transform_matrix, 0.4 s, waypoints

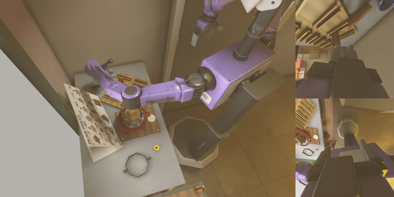R 259 40 432, 0 0 -100, 0 -100 0, 94. L 536 469 135, 16 -55 -82, 96 -9 25, 26. Base. Camera -212 706 1085, 42 -30 -86, -55 -83 2
right matrix: 1.000 0.000 0.000 0.259 0.000 -1.000 -0.001 0.040 0.000 0.001 -1.000 0.432; gripper: 0.094
left matrix: 0.209 0.964 0.164 0.536 0.831 -0.086 -0.550 0.469 -0.516 0.251 -0.819 0.135; gripper: 0.026
base: 0.000 0.000 0.000

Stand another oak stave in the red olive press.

right matrix: 1.000 -0.001 0.000 0.259 -0.001 -1.000 0.000 0.040 0.000 0.000 -1.000 0.432
left matrix: 0.490 0.868 0.086 0.563 0.860 -0.464 -0.212 0.478 -0.144 0.178 -0.973 0.127
